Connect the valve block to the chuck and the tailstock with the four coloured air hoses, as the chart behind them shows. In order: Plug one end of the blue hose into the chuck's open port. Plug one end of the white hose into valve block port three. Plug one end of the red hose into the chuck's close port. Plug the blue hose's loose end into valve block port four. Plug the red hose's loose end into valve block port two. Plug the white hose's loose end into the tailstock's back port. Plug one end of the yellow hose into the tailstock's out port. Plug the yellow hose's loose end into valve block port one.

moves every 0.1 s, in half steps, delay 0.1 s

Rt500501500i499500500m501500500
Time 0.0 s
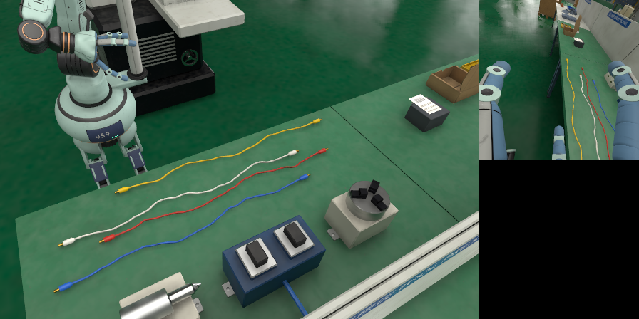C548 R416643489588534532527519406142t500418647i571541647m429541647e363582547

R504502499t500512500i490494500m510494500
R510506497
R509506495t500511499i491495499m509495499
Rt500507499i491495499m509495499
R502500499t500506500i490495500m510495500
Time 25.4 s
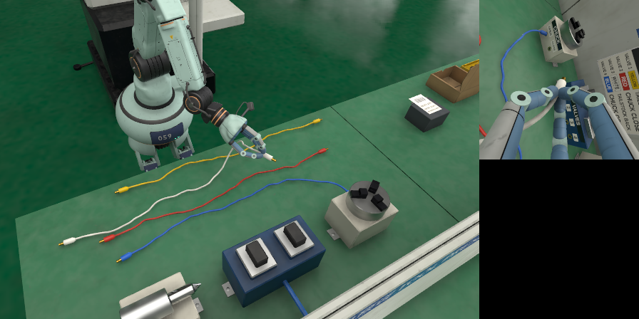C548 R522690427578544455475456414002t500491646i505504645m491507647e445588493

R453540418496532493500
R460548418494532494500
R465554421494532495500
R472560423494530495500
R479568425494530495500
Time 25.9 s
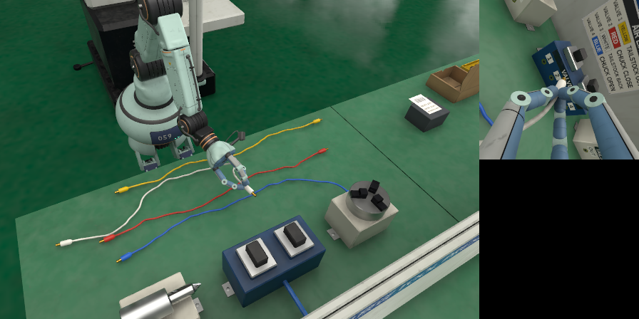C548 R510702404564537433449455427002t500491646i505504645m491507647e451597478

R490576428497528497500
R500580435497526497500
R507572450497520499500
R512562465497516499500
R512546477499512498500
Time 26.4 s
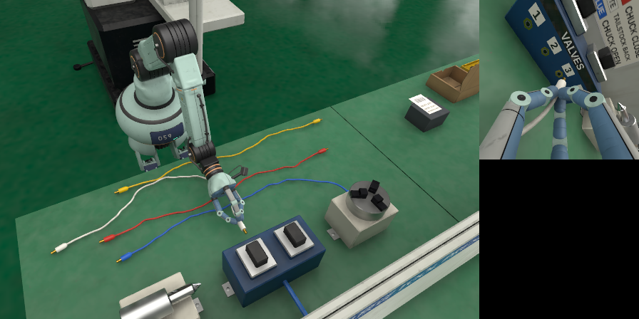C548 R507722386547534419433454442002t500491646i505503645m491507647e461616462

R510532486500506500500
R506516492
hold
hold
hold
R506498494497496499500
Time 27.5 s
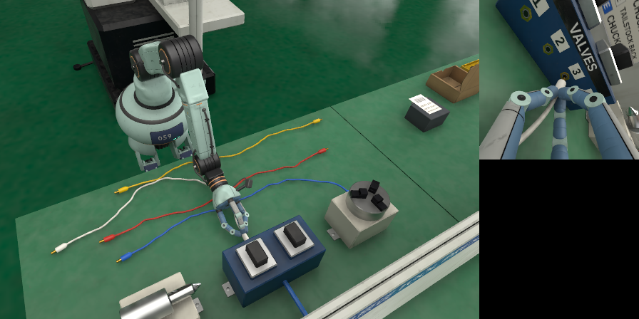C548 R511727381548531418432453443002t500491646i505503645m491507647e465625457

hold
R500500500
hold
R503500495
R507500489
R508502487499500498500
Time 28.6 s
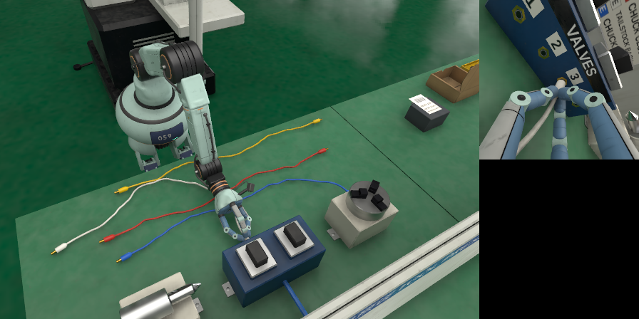C548 R513727377549527417431453445002t500490646i505503645m491507647e466628456

R515498474
R518500471
R517500474
R516500472
R516500472
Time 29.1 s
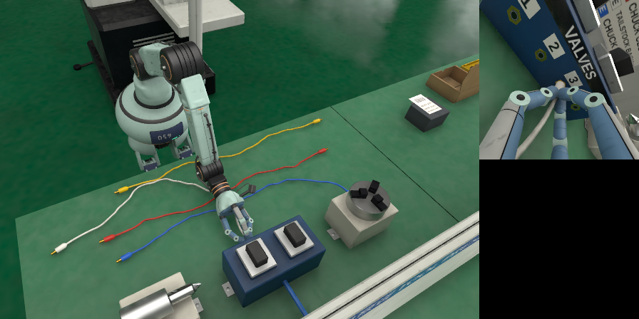C548 R514727376549527417431453444002t500491646i504504644m490508647e466629455

R513500475
R507502487
R498502501
R495502506
R495502506
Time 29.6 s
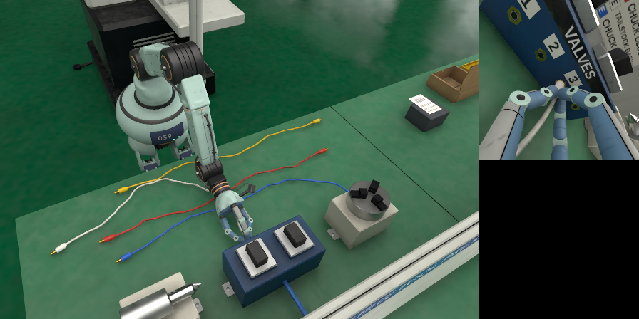C548 R513727376549526417431453445002t500490646i504503644m490508647e466629455

R497502505
Rt500506497i497498498m509492495
Ri498498498
Rm508493495
hold
R499500503t500502498i500500499m505495496
R499494504t500497499i506503501m498499498
R496478508508500504500t500493500i510505502m494501499
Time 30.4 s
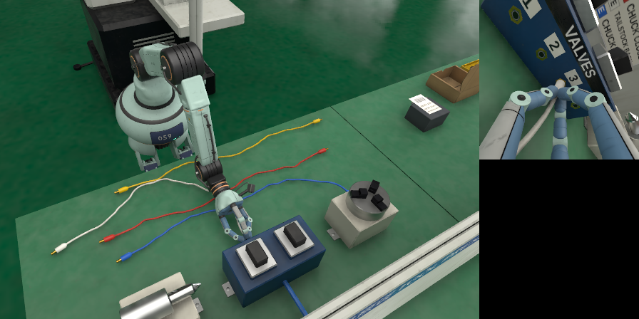C548 R513727376549526417431453445002t500490646i505503644m491507647e466629455

R497460516513498508500t500493501i509505503m493502500
R509452535518488511500t500495501
R525458553519478513500i503502501
R536470562517472514500m499500500
R544480566514468512500
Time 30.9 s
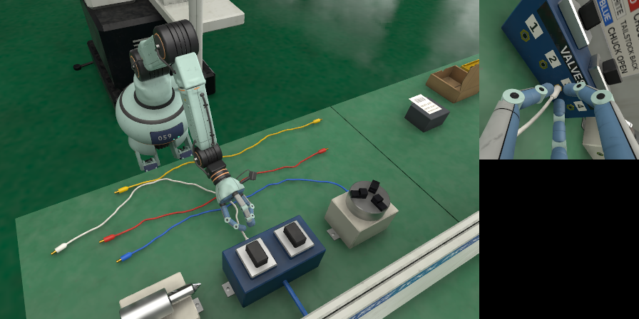C548 R515718384553539425440455434018t500483647i514508647m485509647e461615463

R546486565512466513500
R546488567510466512500
R548490567509466510500
R551492568508464512500
R551494568506464511500
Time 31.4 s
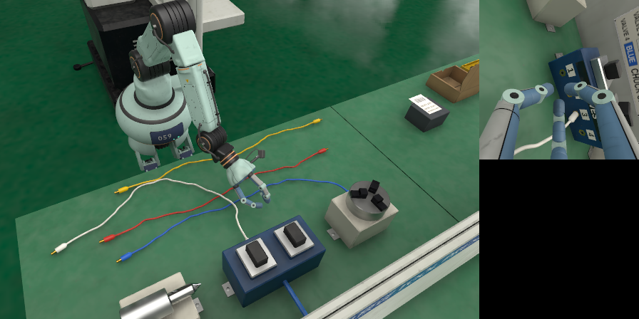C548 R528715403567553448467458415019t500483647i515509647m485509647e459606471

R552496572506464511500
R552496572505464509500
R553498576505464509500
R555500575504464507500
R556502579502464506500
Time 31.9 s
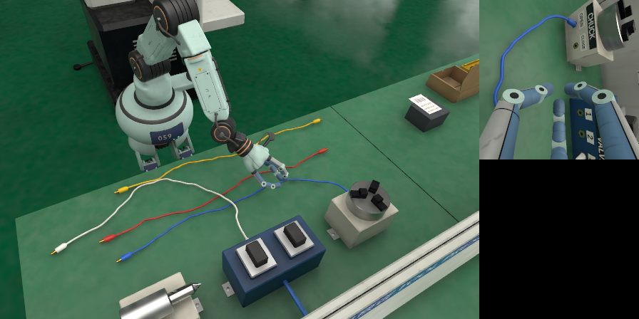C548 R543714423575562474501461408019t500483647i515509647m485509647e462604476

R559506580502464506500
R560508584501464504500
R560510584501464502500
R558514584500462500500
R557518581499462498500
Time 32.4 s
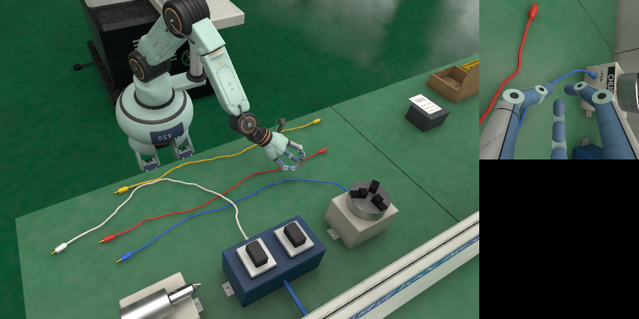C548 R559715446576565501533462413019t500483647i515509647m485509647e469606480

R558520578499464498500
R554526571499464498500
R547530563502464499500
R538532547502468499500
R529532531500474500500
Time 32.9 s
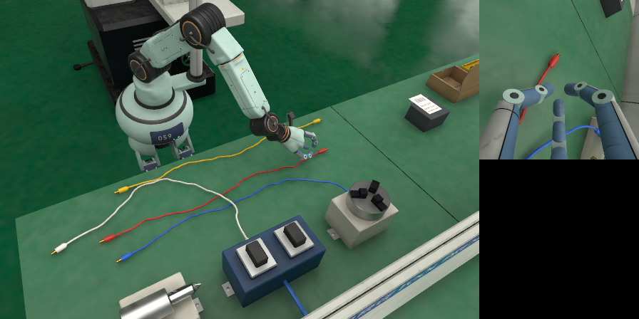C548 R574722466572565526560462430019t500483647i515509647m485509647e480615480

R516526516500482500500
R509520508500488500500
R503512503499494498500
hold
hold
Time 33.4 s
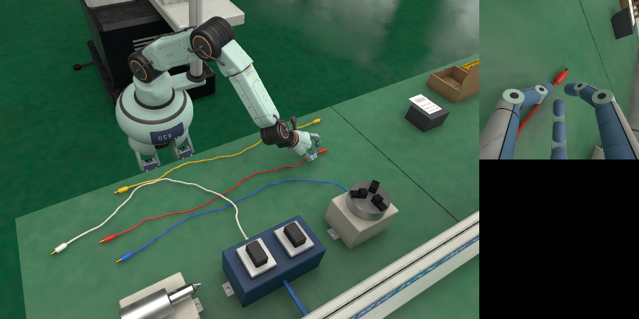C548 R578728471567564537570462440019t500483647i515509647m485509647e485623478

hold
R509504503502500499500
R519508509
R525514513503498497500
R525518513
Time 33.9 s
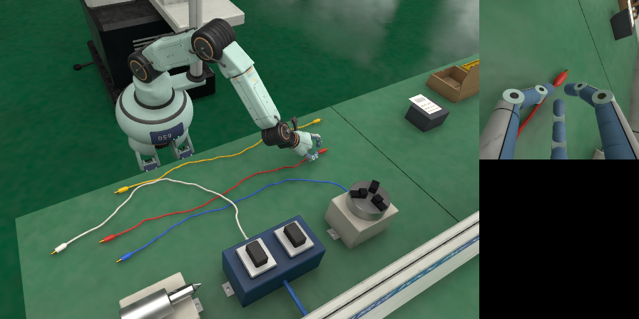C548 R580729472567564538570462440019t500483647i515509647m485509647e487624478

R519520509501500497500
R513518507
R508514504
R504510501t500505500i495497500m505498500
R500508500
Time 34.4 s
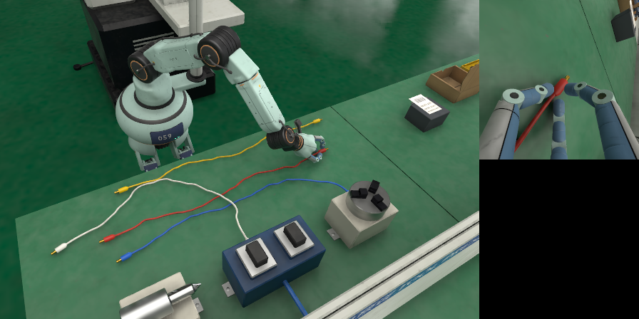C548 R585734475568562539570461440019t500483647i515509647m485509647e490629478

R500506500t500505500m505498500
R500508500t500505500i495497500m505497500
R500508500t500505500i495497500m505497500
R500506500t500501500i499499500m501499500
Rt500506497i491495495m508494495
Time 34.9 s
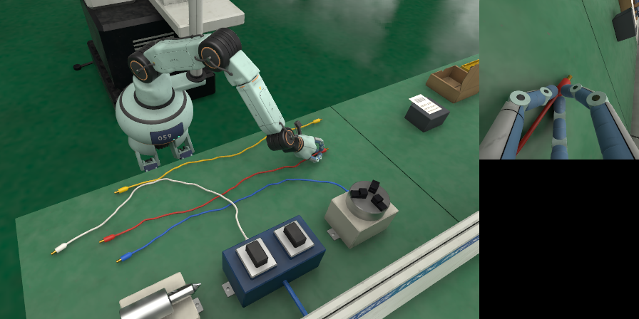C548 R585735474568562539570461440007t500489647i510506648m490507648e491631478

R501508502500500500500t500508496i490494494m509493494
R501506502
R501500502t500507497m509494495
R500492500
R500482500
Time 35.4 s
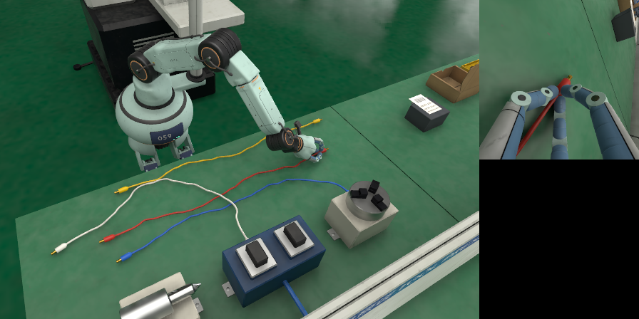C548 R585735475569561539569461440005t500490647i509506647m491507647e491631478

R500474500
R500470500
R500474500
R501484502
hold
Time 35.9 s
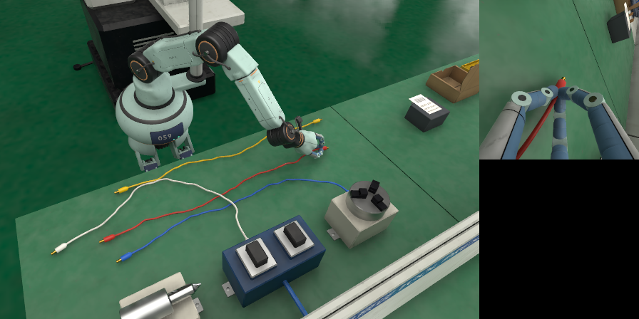C548 R585729474568562539569461440001t500491647i505503645m491507647e489626479

R500500500
hold
R500498500500502500500
R500480500502508499500
R498458501501518497500
R497438499501528497500
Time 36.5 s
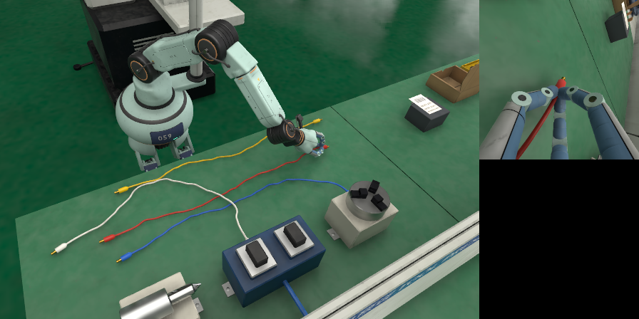C548 R585727475570561537568461438001t500491647i505503645m491507647e488624480

R494430495501534497500
R493432492503536495500
R494440487502536493500
R493450483502538493500
R491458480502538493500
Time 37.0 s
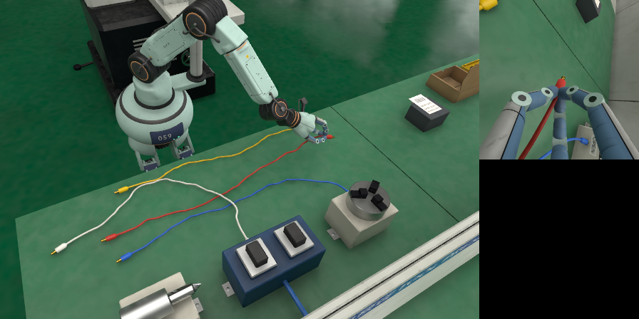C548 R584709472580558515544460420001t500491647i505503645m491507647e479609488

R491466478500536494500
R489474472500536492500
R488484468499538490500
R487492464499538490500
R485500461499536490500
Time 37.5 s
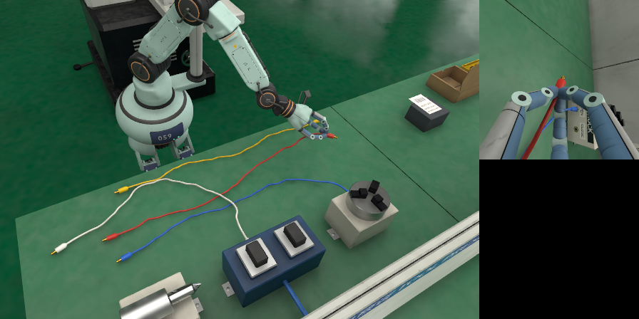C548 R581701464584552486511458410001t500491647i505503645m491507647e474602494

R486506456496538489500
R486516454496538489500
R486522450494538489500
R490526447495538491500
R492530448495536491500
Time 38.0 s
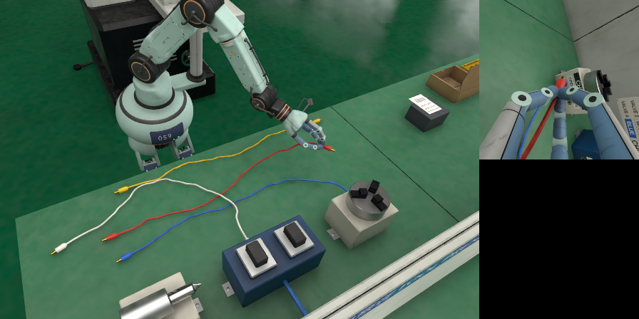C548 R577703451579543456476455414001t500491647i505503645m491507647e478605494

R495538445493536492500
R500546441493538492500
R508554439494538494500
R514562437494538495500
R517562442494532495500
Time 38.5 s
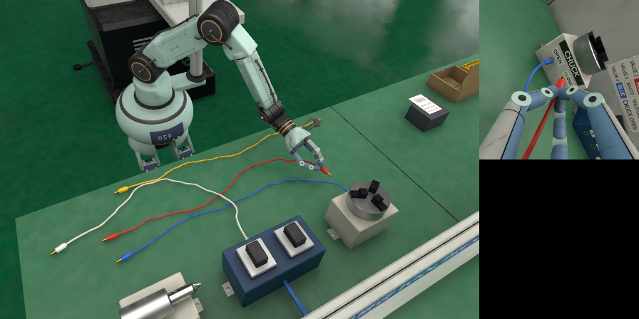C548 R576714435562534429446454430001t500491647i505503645m491507647e491619492

R519556452497524497500
R517542467499516498500
R514528479499510498500
R507514489
hold
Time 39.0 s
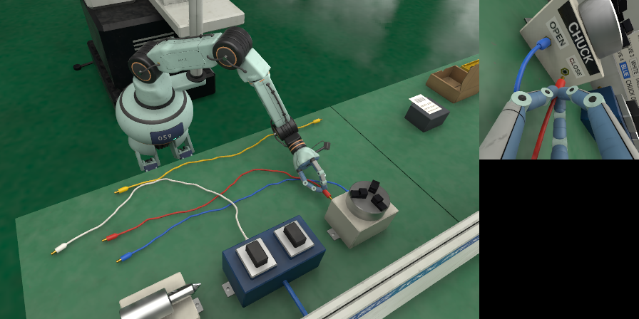C548 R579727423547531417432453444001t500491647i505503645m491507647e500636489

hold
R500500500
R501500497
R508498491500504500500
R513498488500506500500
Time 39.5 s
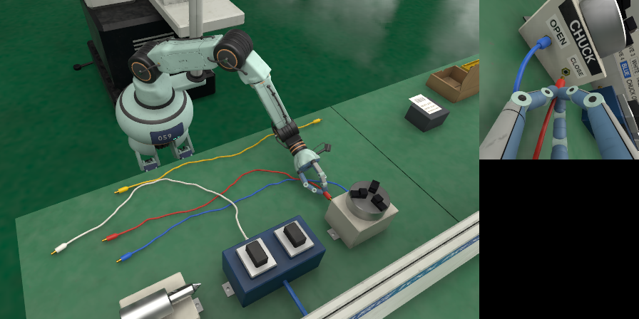C548 R580728422546531417432453444001t500491647i505503645m491507647e501637489

R515498487497504499500
R511498488497502499500
R504498492500502500500
hold
hold
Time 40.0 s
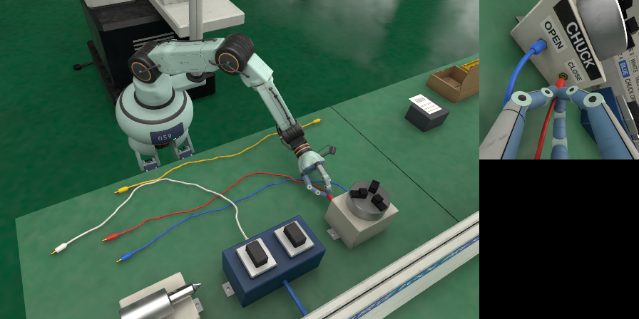C548 R582727419543530415429453447001t500491647i505503645m491507647e502640489

hold
R503500495
R505500490
R507502489497500499500
R509502489
R508500487495500497500
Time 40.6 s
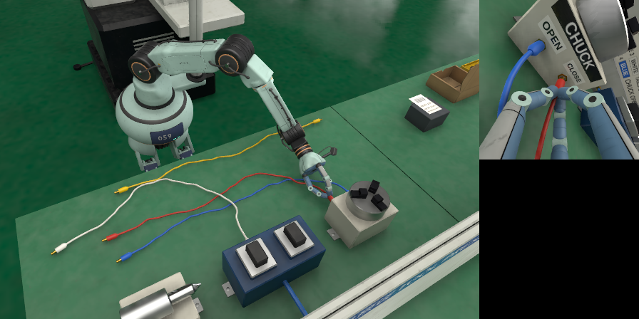C548 R583727418544530415429453447001t500491647i504503645m491507647e502641488

R508498485492500496500
R509500482
R512498477
R514498472
R516498470
